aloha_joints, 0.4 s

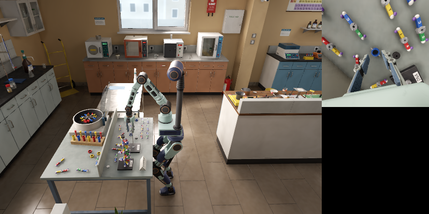R joints 7 32 0 129 2 19 -80, 395 -44 62, 1 1 -100, -95 32 -1, 46. Torso joints 339. Base. Camera 134 1660 1351, -3 -86 -51, -100 3 1
[0.122, 0.555, -0.004, 2.254, 0.028, 0.325, -1.394, 0.33, 0.339, 0.000, 0.000, 0.000]

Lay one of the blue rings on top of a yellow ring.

[0.119, 0.569, -0.008, 2.252, 0.025, 0.313, -1.390, 0.33, 0.339, 0.000, 0.000, 0.000]
